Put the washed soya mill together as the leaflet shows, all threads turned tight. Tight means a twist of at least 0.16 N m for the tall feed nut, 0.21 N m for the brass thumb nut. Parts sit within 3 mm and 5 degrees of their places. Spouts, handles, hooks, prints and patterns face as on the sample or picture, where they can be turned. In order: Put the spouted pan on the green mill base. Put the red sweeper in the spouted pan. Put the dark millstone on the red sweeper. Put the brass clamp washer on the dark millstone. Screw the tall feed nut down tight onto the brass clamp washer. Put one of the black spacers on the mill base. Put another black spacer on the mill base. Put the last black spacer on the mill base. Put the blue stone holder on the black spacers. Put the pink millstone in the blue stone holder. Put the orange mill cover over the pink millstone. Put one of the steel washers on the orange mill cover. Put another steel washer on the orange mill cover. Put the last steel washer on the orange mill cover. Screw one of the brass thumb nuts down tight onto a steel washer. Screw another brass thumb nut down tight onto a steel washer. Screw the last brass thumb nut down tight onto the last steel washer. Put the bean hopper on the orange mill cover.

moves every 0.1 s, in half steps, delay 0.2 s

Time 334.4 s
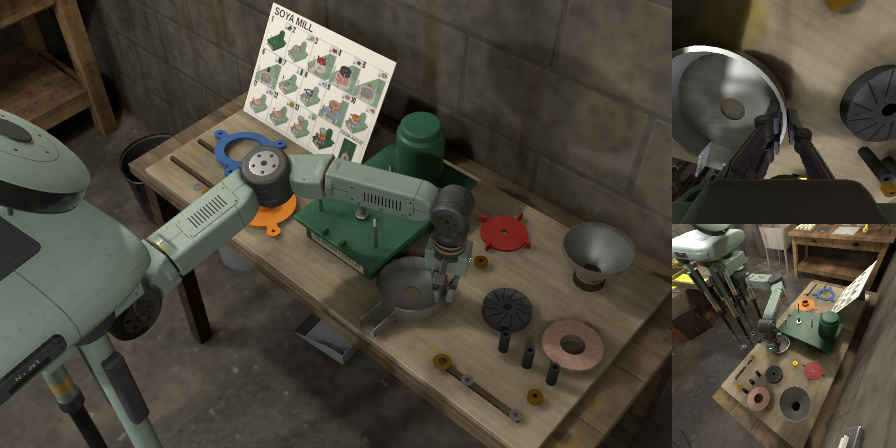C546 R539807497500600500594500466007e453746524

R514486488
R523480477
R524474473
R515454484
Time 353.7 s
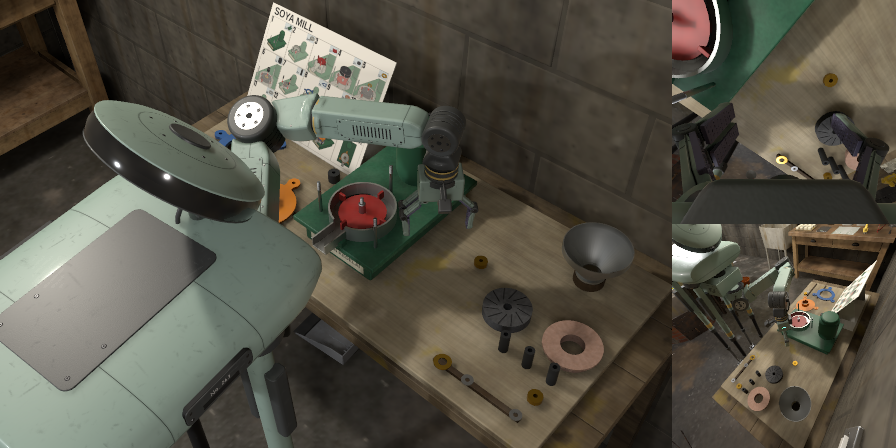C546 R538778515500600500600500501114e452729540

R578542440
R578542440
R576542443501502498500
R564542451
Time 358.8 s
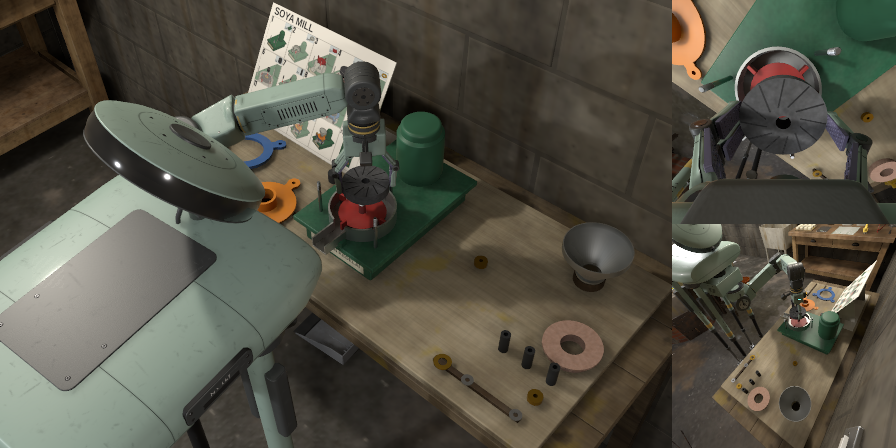C546 R500771544501600499600499502098e414733533

R497536500
R500516497
hold
hold
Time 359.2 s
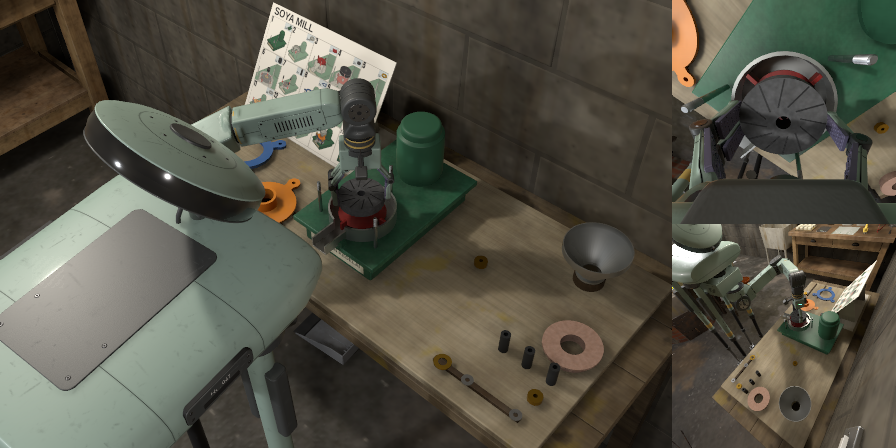C546 R498781545500600499600500501098e410738534

R500498500
R502500501
R503504500
R501506498
R498508499
R498508499
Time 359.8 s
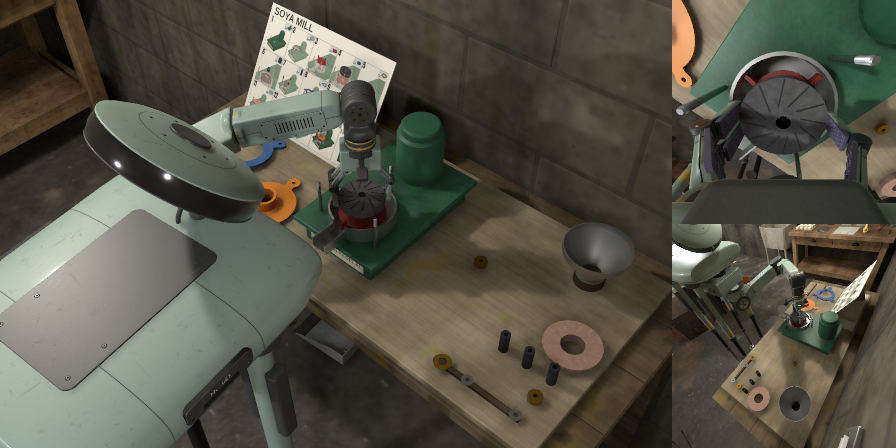C546 R498782545500600499600500502098e410739534

R500508500
R500508500
R500510500
R500510500
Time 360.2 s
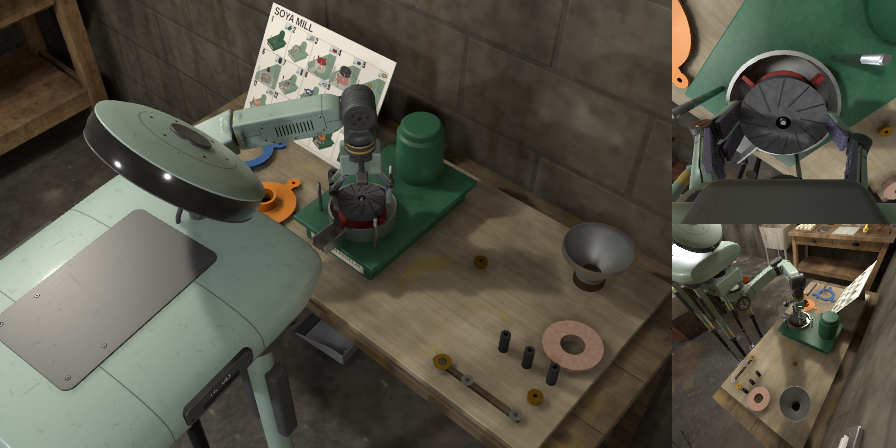C546 R498784545500600500600500502098e410740534

R500508500
R500508500
R500508500
R500506500
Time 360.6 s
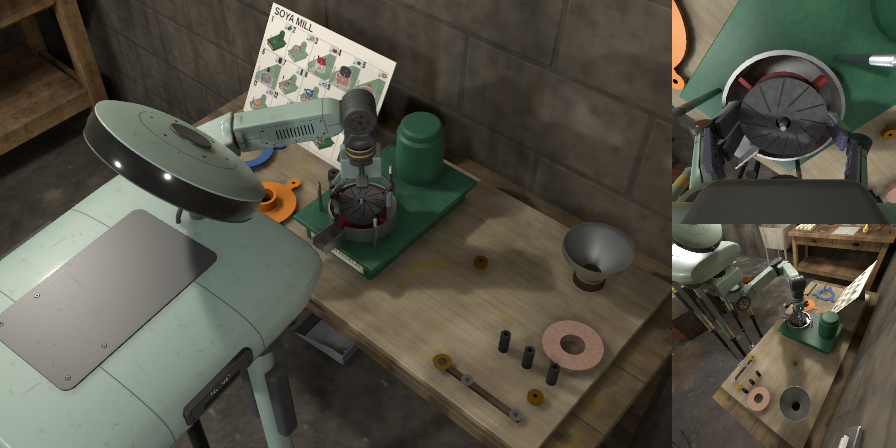C546 R498787545500600500600500501098e410741534

hold
hold
R498500499500500500510
R500502500500500500507
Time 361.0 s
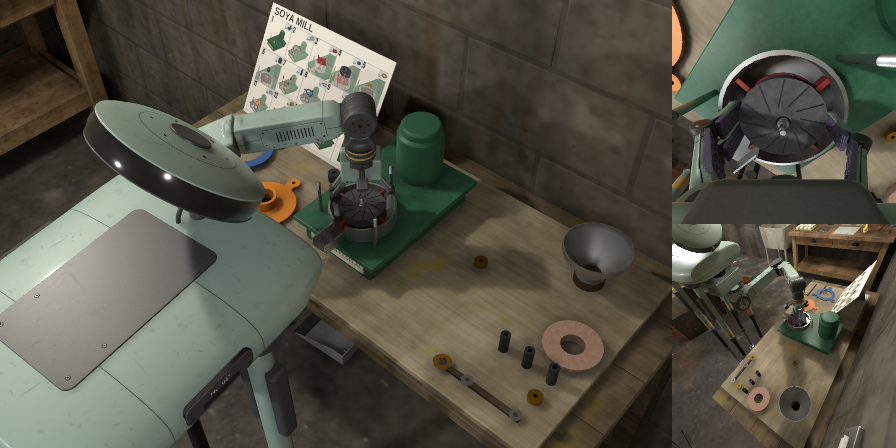C546 R498789545500600500600500501098e410742534

R500500500
hold
hold
hold
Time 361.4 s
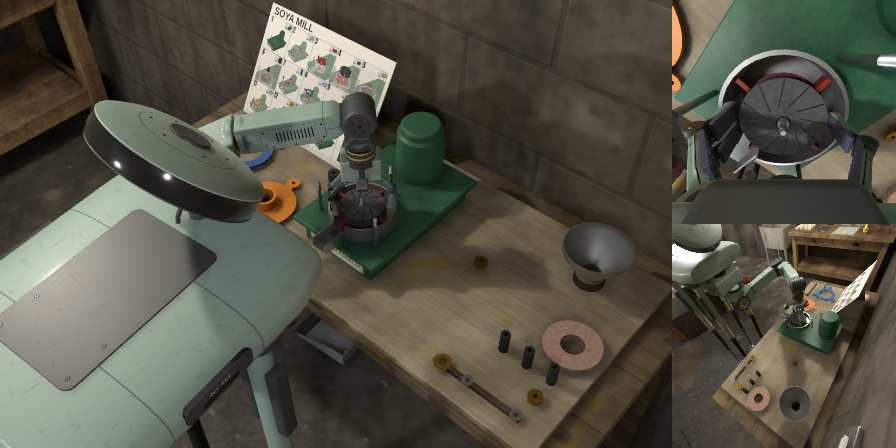C546 R498789545500600500600500501105e410742534

R500486500
R501470498
R506450487500498500500
R511436473499494502460
R521436451500486503460
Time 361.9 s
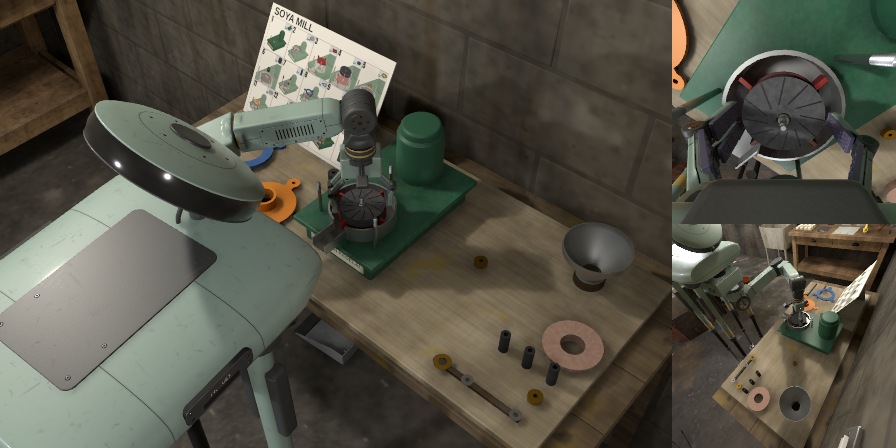C546 R498786545500600500600500501105e410741534

R529448431500482500460
R533456419500480500460e530446491
R537464414500478500460e534442489
R538484413500476500465e543470503
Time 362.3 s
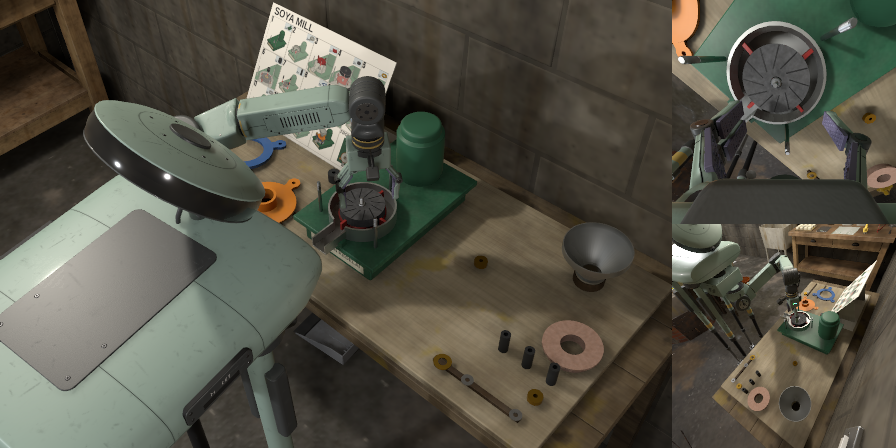C546 R503773535500600500599500510093e415731533

R537506414498476499500e549496516
R537524414498478499500e557510522
R538532410498478499500e567514525
R538536413497478500500e579520526
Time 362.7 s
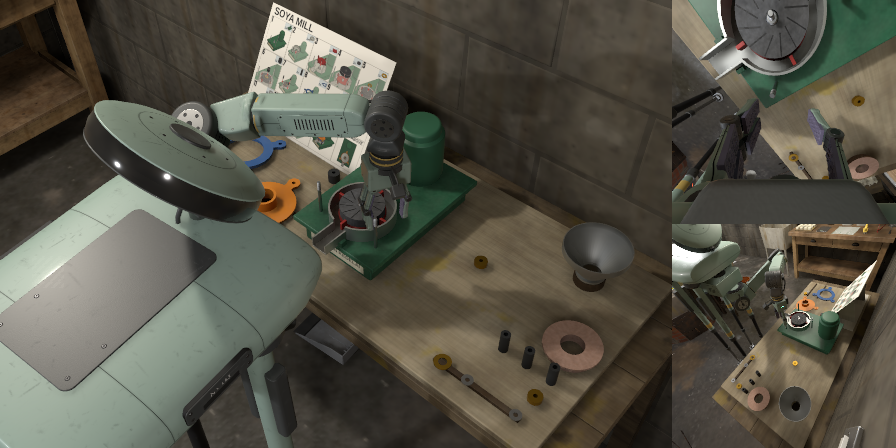C546 R511769516500600501596500528057e424724533

R539540411497476500500e584512520
R538542413498476499500e587514515
R535540413501478498500e596524514
R535540413500478500500e602520507
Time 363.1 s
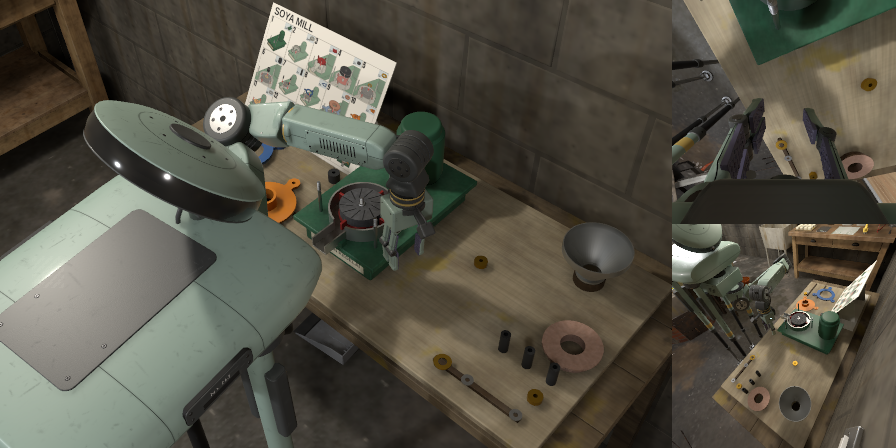C546 R519777496499600500590501544050e441726538

R538540413498476499500e605520499
R538538413498476499500e604516491
R537540414498478499500e608522483
R533540426498480499500e593528482
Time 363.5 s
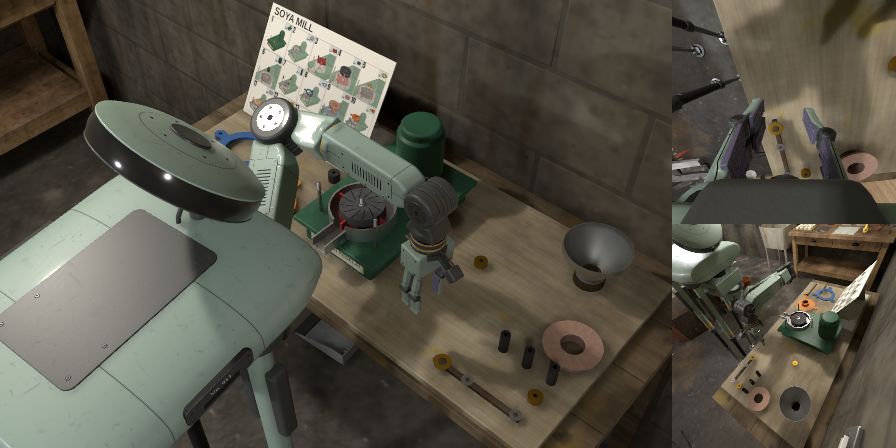C546 R527786477499600500581500559050e463730540

R525538443498484499500e569518481
R515534468e538512487
R506528489498496499500e515512497
R501518498
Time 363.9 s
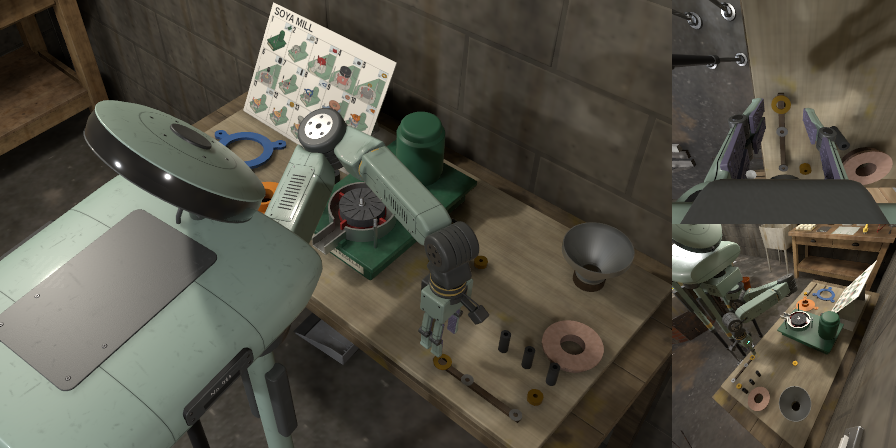C546 R534794460499600500571500571050e484734535

R500506500500500500500
hold
hold
R499508502
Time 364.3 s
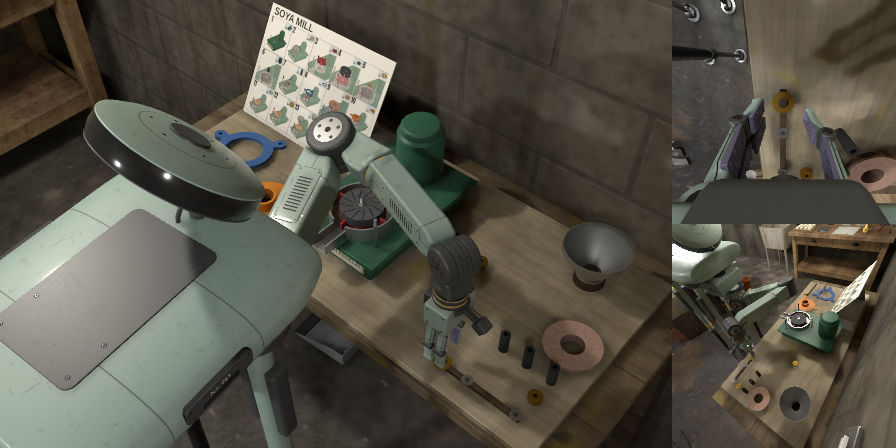C546 R535799459499600500570501572050e486736535

R497518500
R498530499
R498540499
R498536499
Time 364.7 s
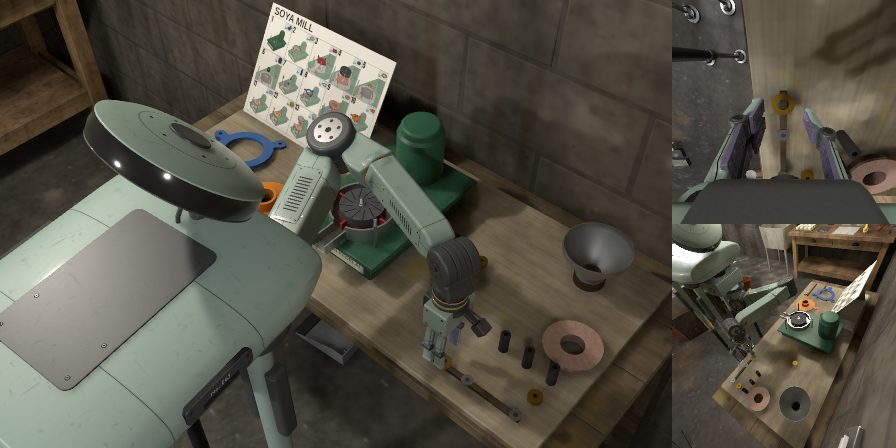C546 R535800459499600500570500572050e486736535

R500524500498500499478
R499512502
R499504502
hold
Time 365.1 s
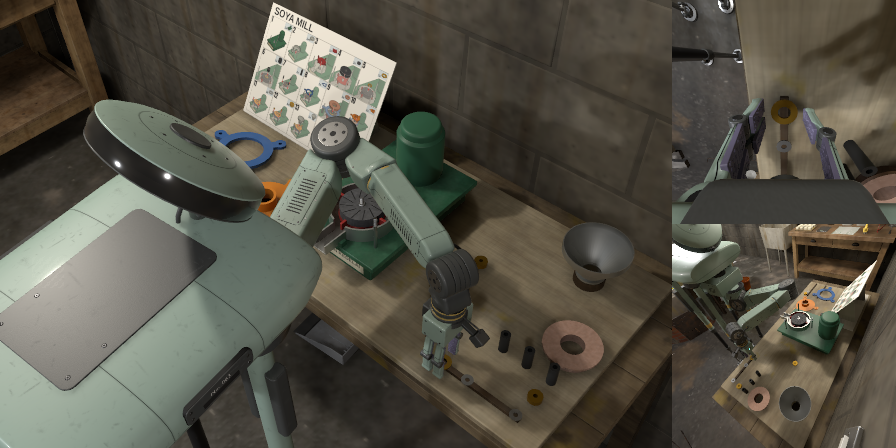C546 R535808459500600500570501572050e487739536

hold
hold
R500500500
R500500500501500498493
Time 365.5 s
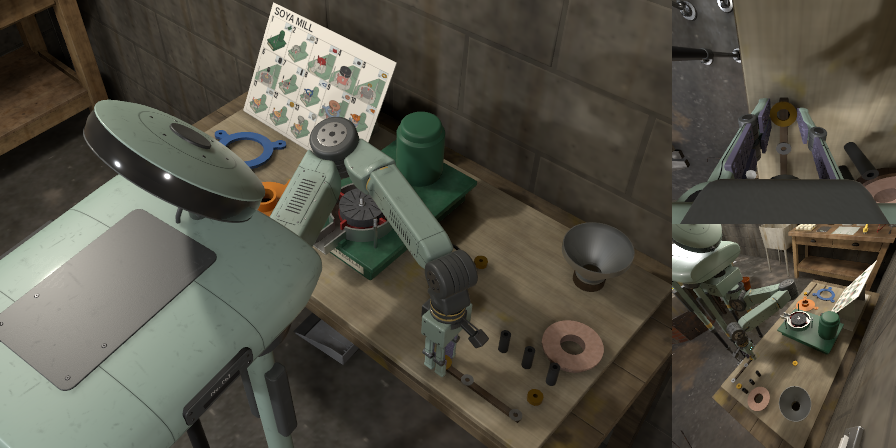C546 R535808459500600499570501572034e487740536

hold
R500500500500500500500
hold
R499492502
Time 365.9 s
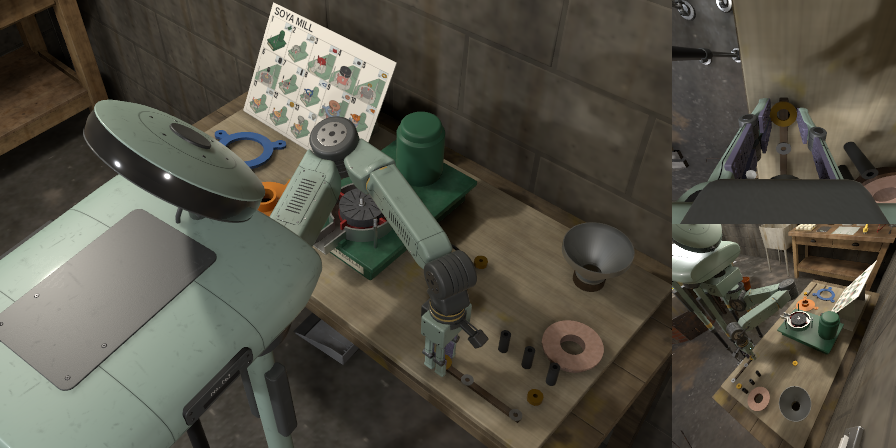C546 R535808459500600500570500572033e487739536

R499480504
R492464519
R480452545
R471448566
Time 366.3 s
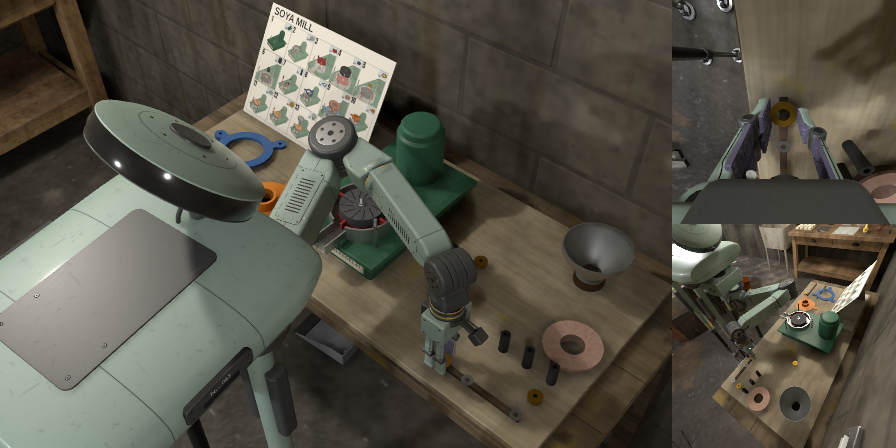C546 R535806459500600500570500572033e486739536

R467444581
R464446584
R463448586
R463448588e410512511
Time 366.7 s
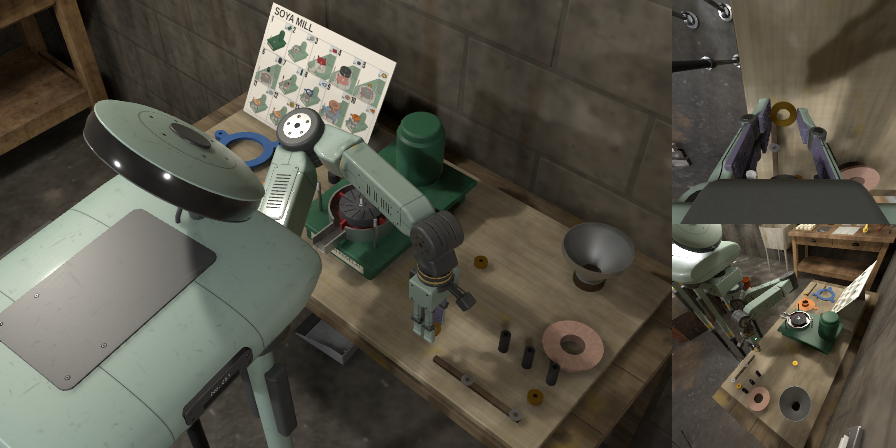C546 R529795473501600499570500572033e469737541

R463446588e417514506
R465446587e413490495
R463446588e411472483
R462448590e420478482
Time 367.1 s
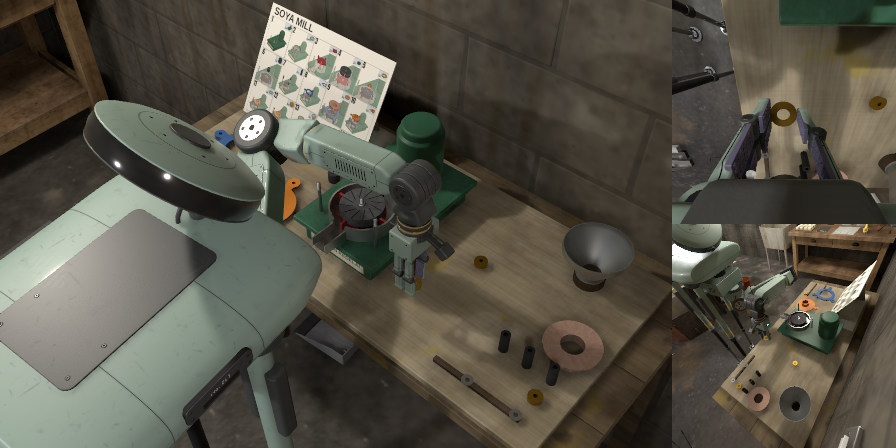C546 R521783492501600499570500572033e448739544

R462454590e425474476
R462462593e432482477
R460470596e436484475
R459484597e441488474
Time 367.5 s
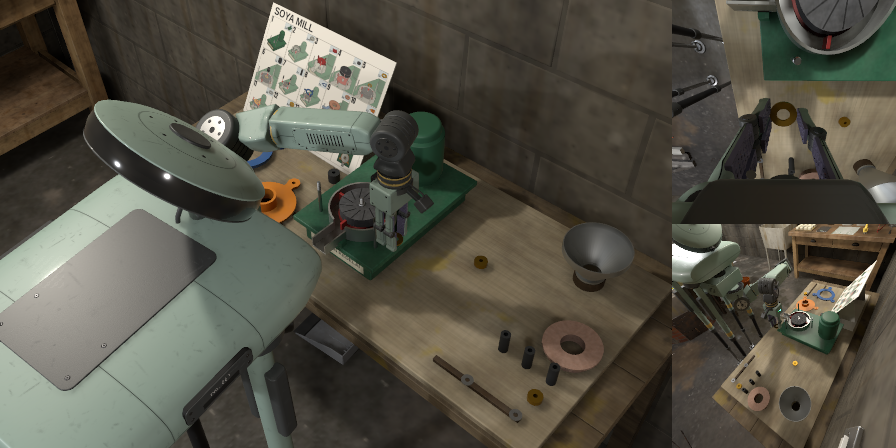C546 R513772511500600499570500572033e430734540

R458498599e451504482
R463510588e460508486
R471516572e468492482
R480530551e476498489
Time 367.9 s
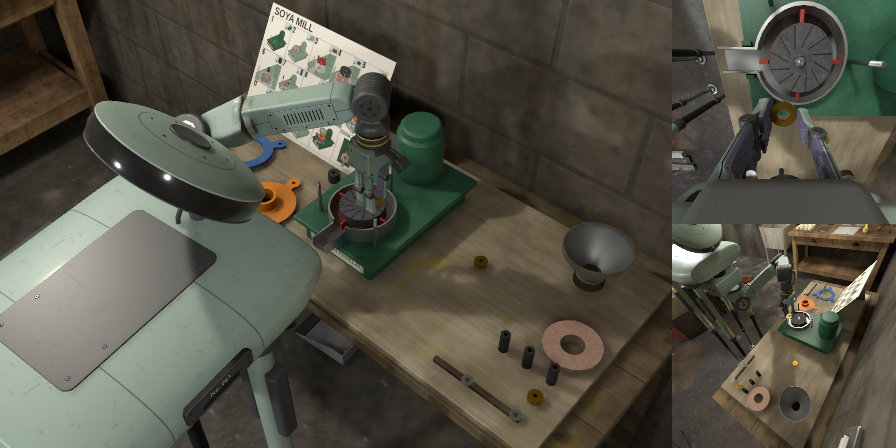C546 R503767533500600499570500572033e417733535

R489550530
R494558513
R499546504
R500528500
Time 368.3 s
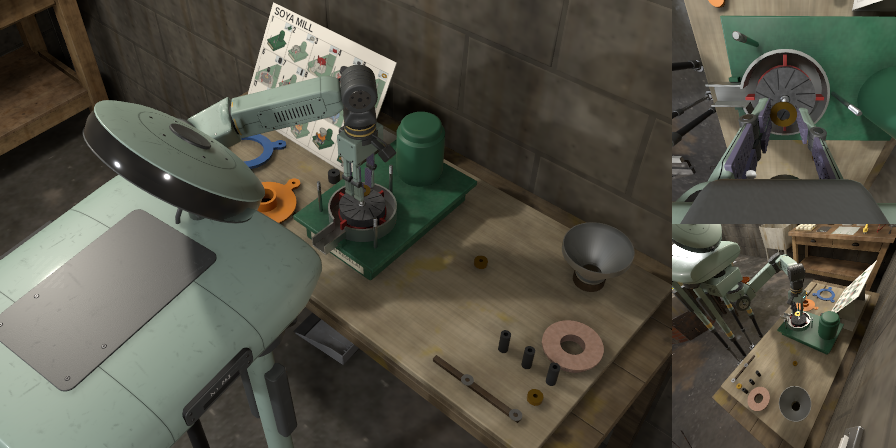C546 R498774545500600499570500572033e411734533

R501512498
hold
hold
R500500500
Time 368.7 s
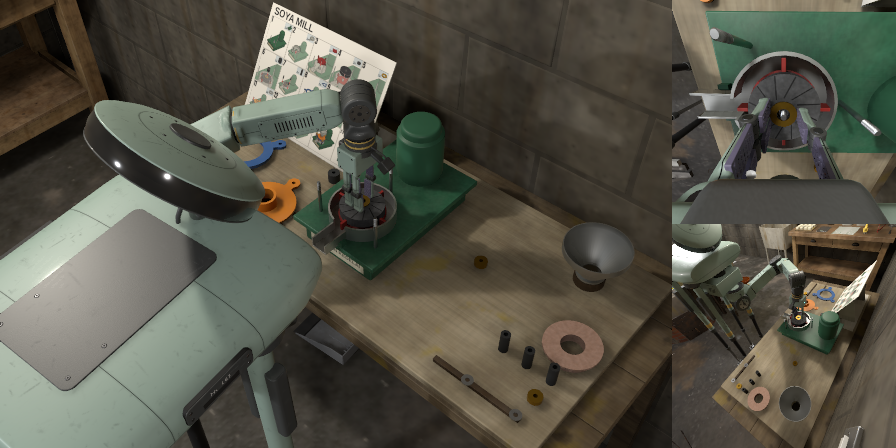C546 R498781545500600500570500572033e410738533

R500502500
R500506500
R500508500
R500508500
hold
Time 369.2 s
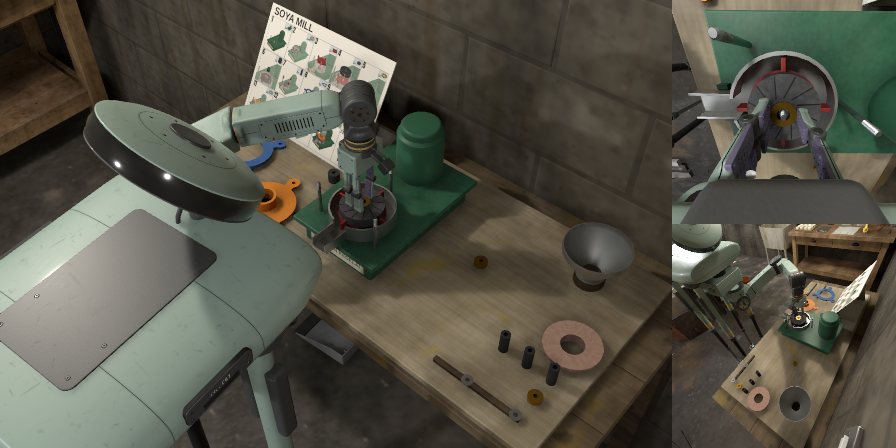C546 R498782545500600500570500572033e410738534

hold
hold
R500500500501500498511
hold
hold
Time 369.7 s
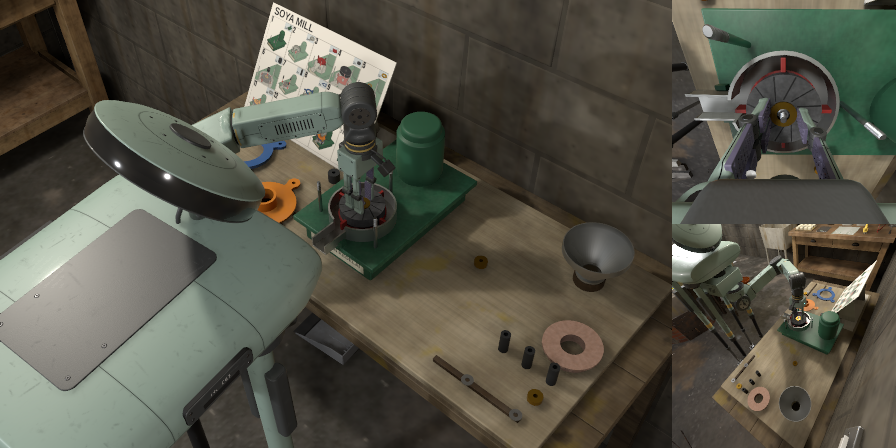C546 R498783545500600500570500572033e410739534

hold
hold
hold
hold
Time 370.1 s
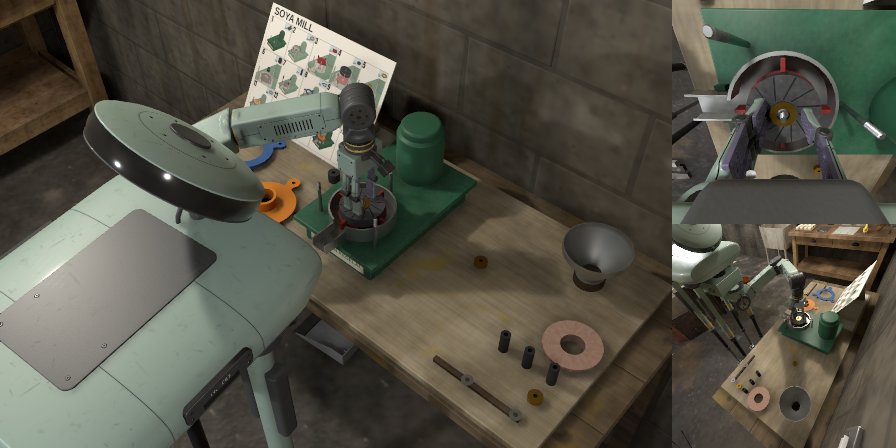C546 R498783545501600500570499572045e410739533

hold
R500486500
R500472503
R497466510500494500500
R493470522499486502500
R483480548499470502500
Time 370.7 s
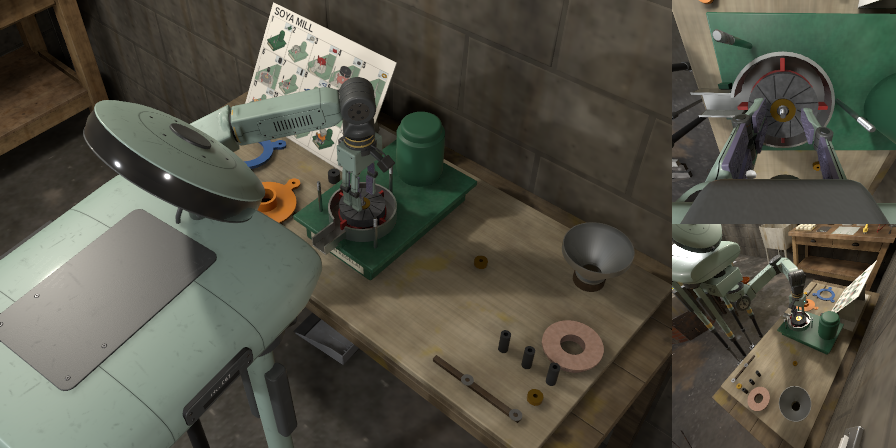C546 R498779546501600500569499572045e410737533

R475492574500454500500
R469508590500444500500
R470522593500442500500
R468536595502442501500
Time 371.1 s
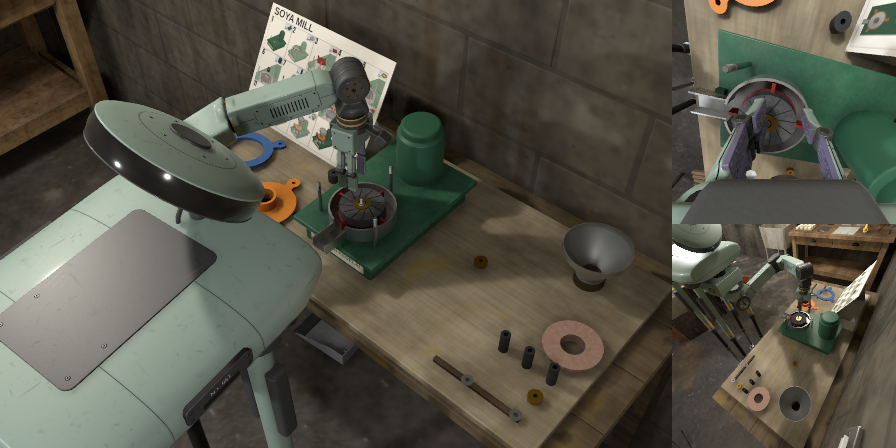C546 R494776558501600499548500588045e410735532

R469544590502444501500
R471550589503444500500
R470554586503446500500
R475554574502454501500
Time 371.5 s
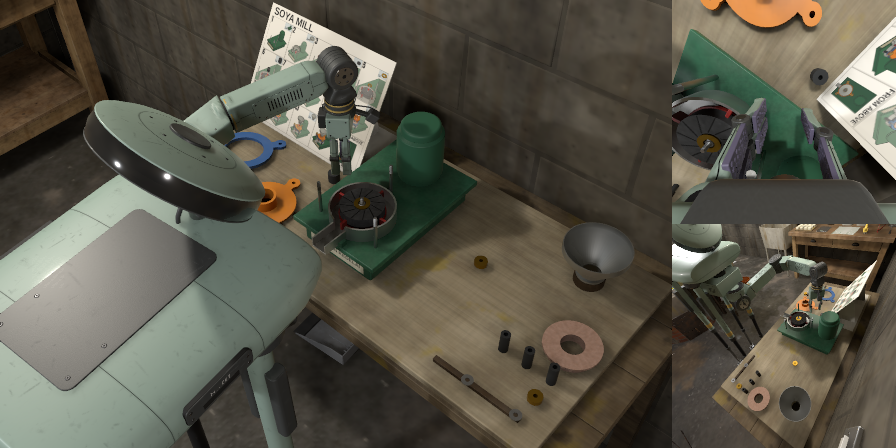C546 R487783578500600499506501600045e410736533

R483548558502464501500
R491542534503478500500
R497534513503492500500
R499520502
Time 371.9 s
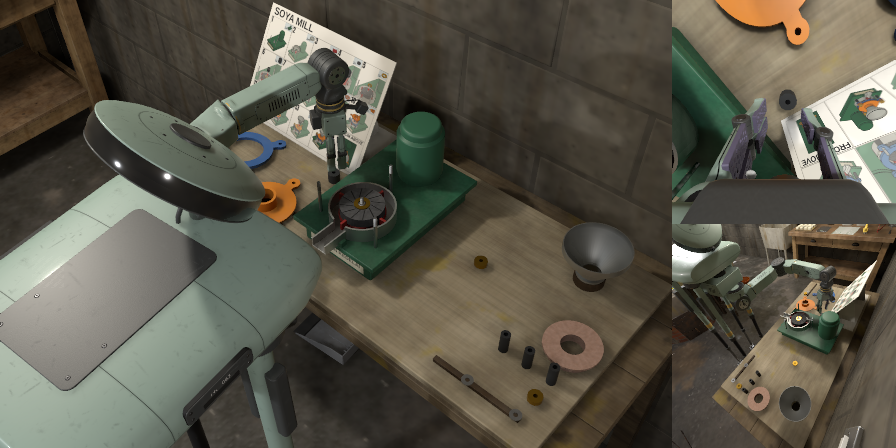C546 R482794593500600499474501597045e413741536

R500506500
hold
hold
R501508498
R500518497
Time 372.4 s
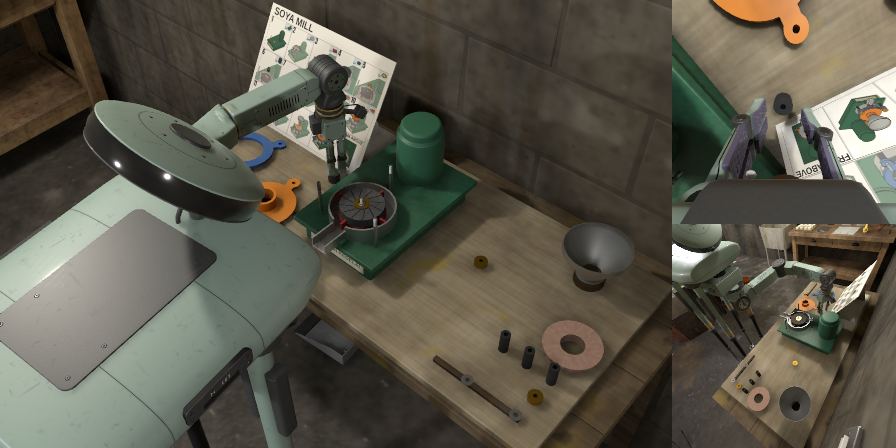C546 R482798594500600500473500596045e412743536

R498532499
R498542499
R498536499
R500524500500500500460
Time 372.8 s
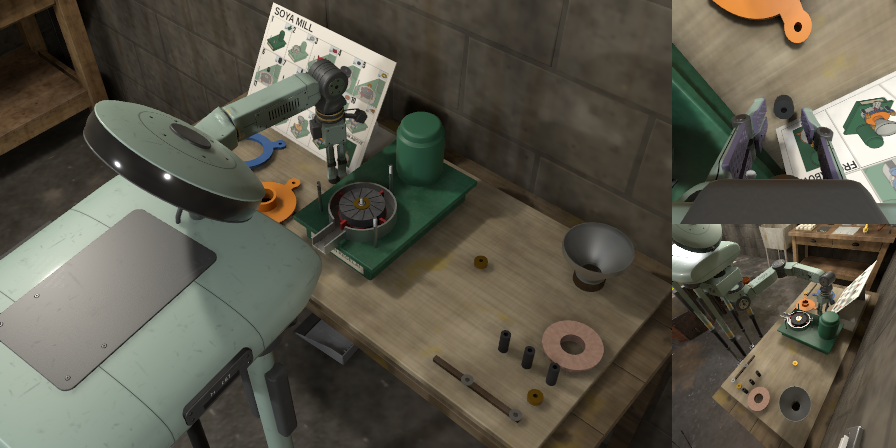C546 R482802593500600500473500596045e412745536

R500512500500500500460
R500506500500500500460
R500502500500500500463
hold
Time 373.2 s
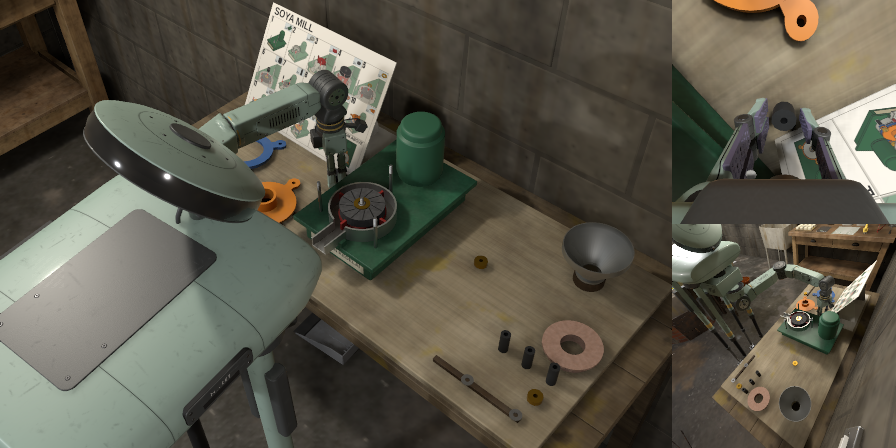C546 R482808593500600500473500596037e411748537

hold
R501486498
R501470496500494500500
R504448485500476500500
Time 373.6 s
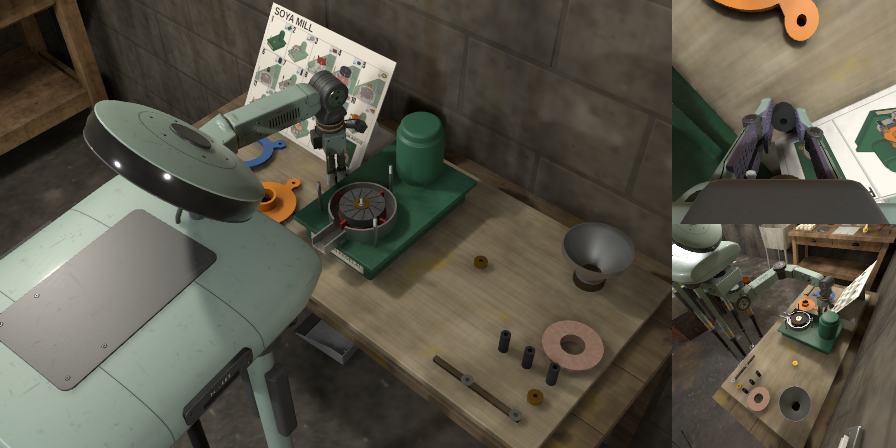C546 R482808593500600500473500596027e411748537

R510432475500458500500
R513430464500446500500
R514438460500436500500
R512450459500434500500
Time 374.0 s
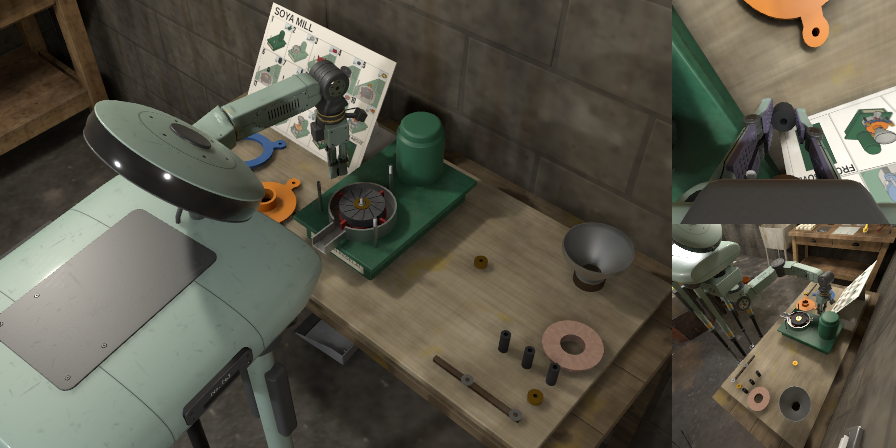C546 R483798590500600501456500590027e411742535

R515456458497432500500
R515466458497432500500
R515472458500432500500e495492493
R513476457500432500500e494496495
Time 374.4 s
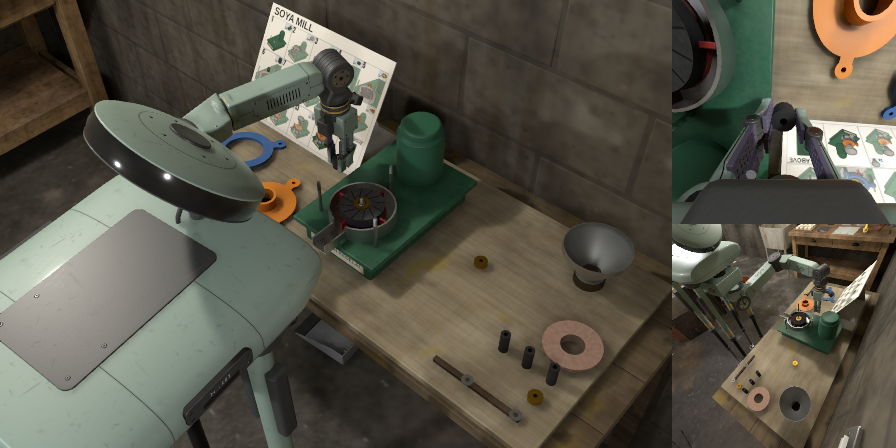C546 R486786581500600501419500558027e411732531

R513478457498432499500e497482490
R515478458500434500500e498494496
R515480458499432502500e500494497
R515482458497432500500e501494498
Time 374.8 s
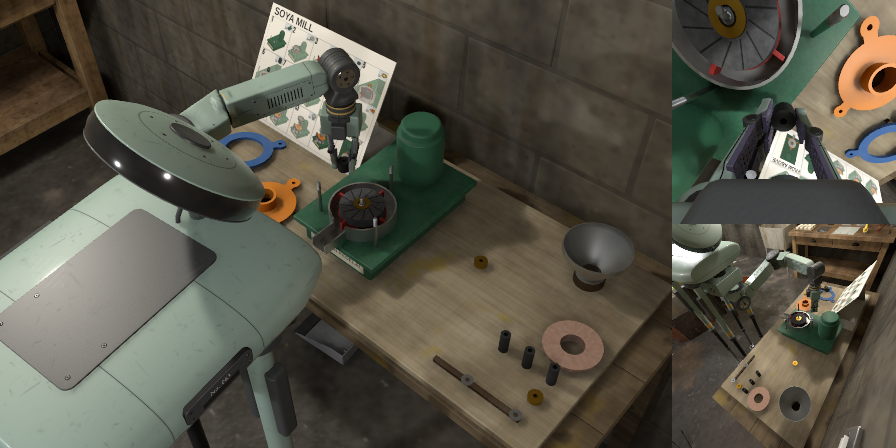C546 R489780571500600501401500510027e410728529

R515482458498432499500e500496497
R515484458500434500500e498490493
R515486458500432500500e501496498
R515486458500432500500e503496500
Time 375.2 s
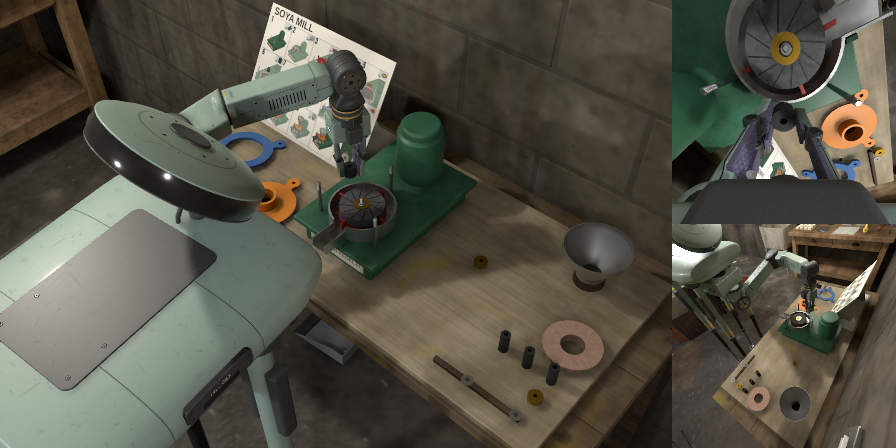C546 R492776562500600500408500460027e409727529

R514486460497434500500e505502504
R512486459497434500500e504492498
R514488460500436500500e504474488
R510494467500450500500e503472487
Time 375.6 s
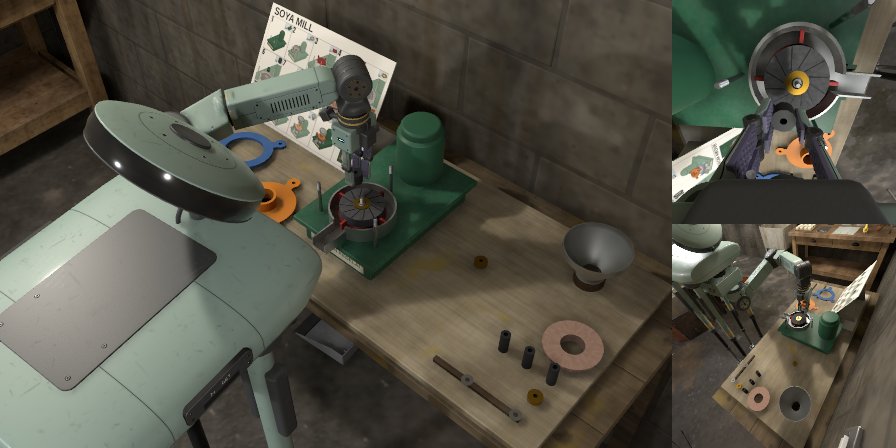C546 R496773553500600500440500420027e410726528

R507504478500464500500
R504518488498478499500
R501522496
R500514500500498500500
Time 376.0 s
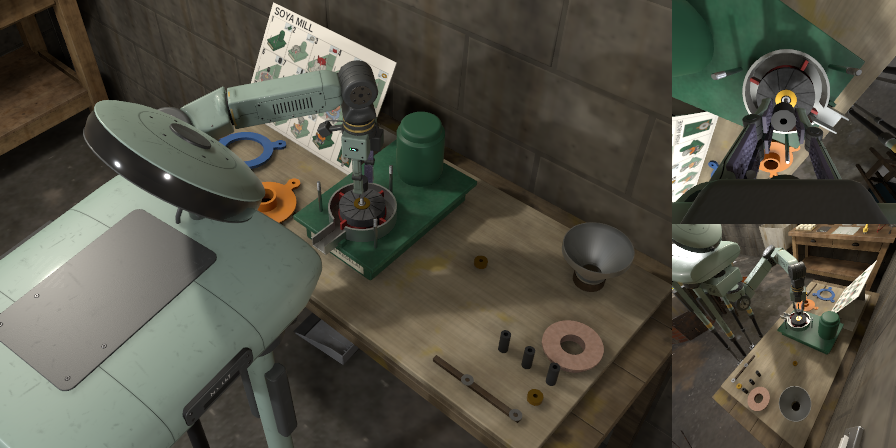C546 R498772546500600500475500403027e411721526

hold
R500500500
hold
hold
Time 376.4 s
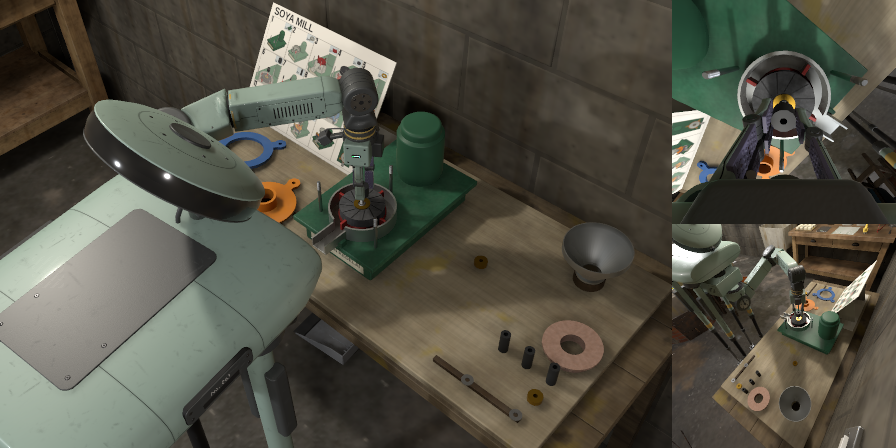C546 R498775545500600500479500402027e410722526

R500504500
R498506499
R498508499
R500510500
R500512500
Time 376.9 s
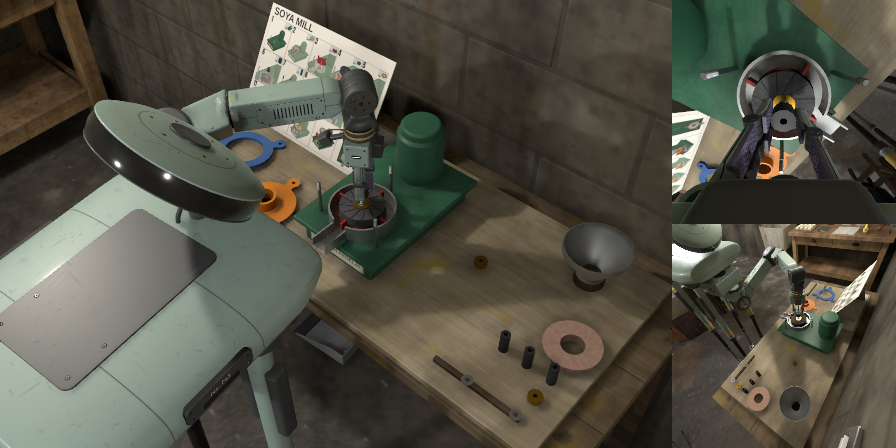C546 R498775545500600500479500402027e410722526

R500512500
R500510500
R500506500
hold
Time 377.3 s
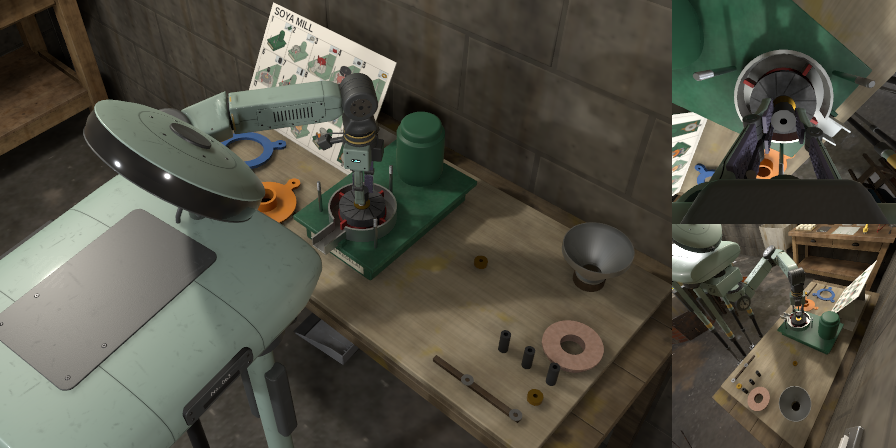C546 R498778545500600500479500402027e410723526

hold
R500502500500550500500
R500502500500600500500
R500502500500614500500e502556527
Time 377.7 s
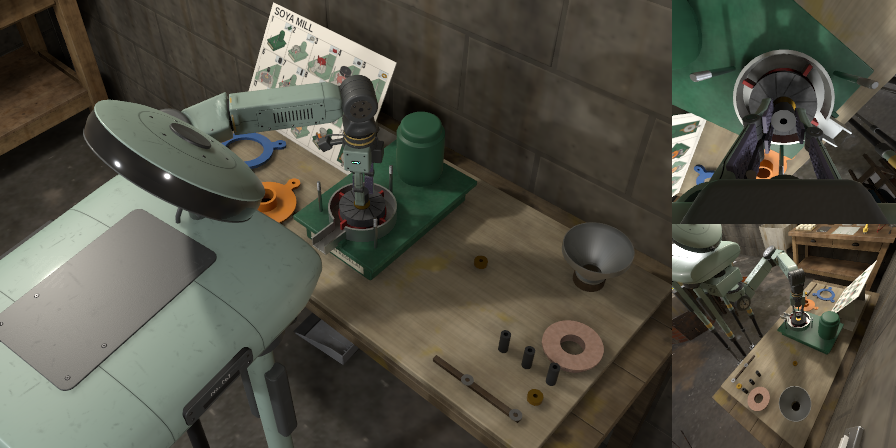C546 R498779545500600500474500403027e410723527

R500502500500618500500
R500502500500618500500
R500502500500620500500e504524511
R500502500500616500500e502510504
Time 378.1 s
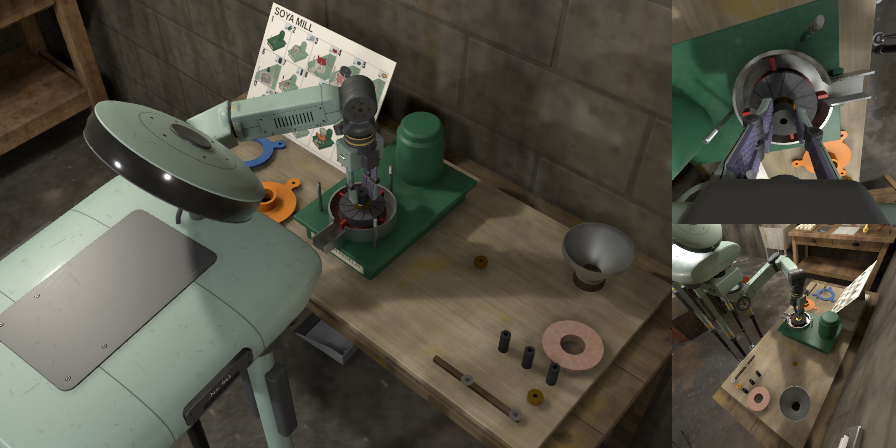C546 R498779545500600500410500457027e410733532

R500502500500616500500e498498499
R498502499500618500500e499506502
R498502499500618500500e500502500
R498502499499618502500e498498499
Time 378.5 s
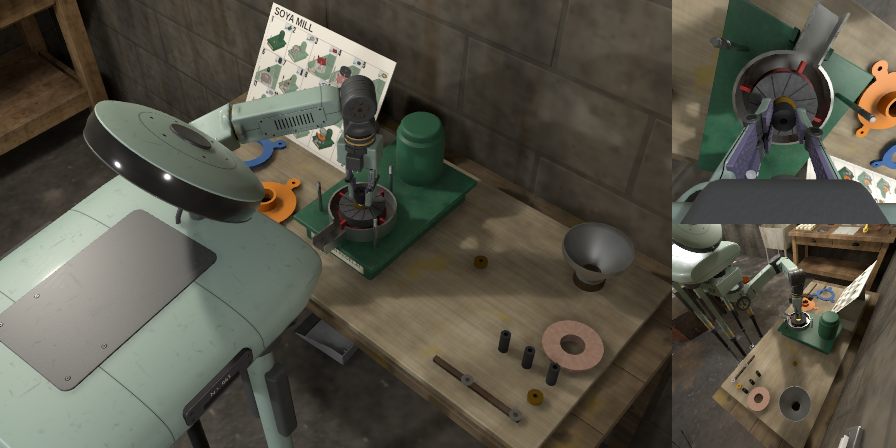C546 R498779545500600501410500543027e411736533

R498502499499618502500e500500500
R498502499499616502500e502502501
R498502499499616502500e499504502
R498502499499620502500e497494498
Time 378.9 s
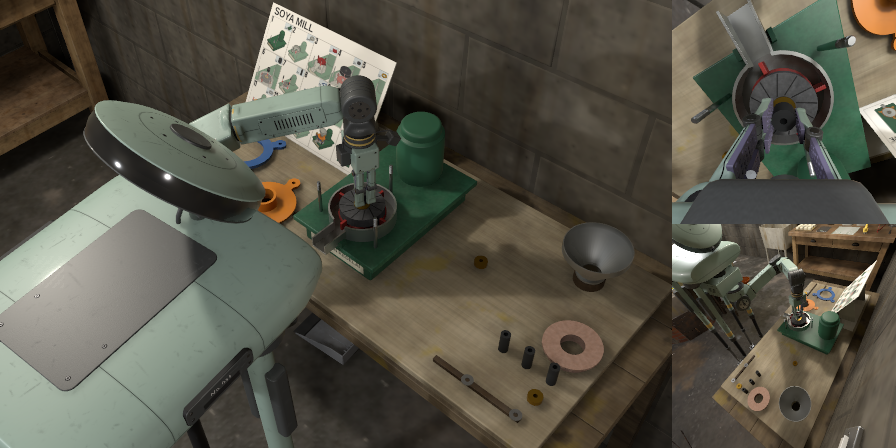C546 R498779545500600501476499597027e410737533

R498502499499618502500e499504502
R498502499499616502500e502502501
R498502499499614502500e497502500
R497502500500616500500e500494497
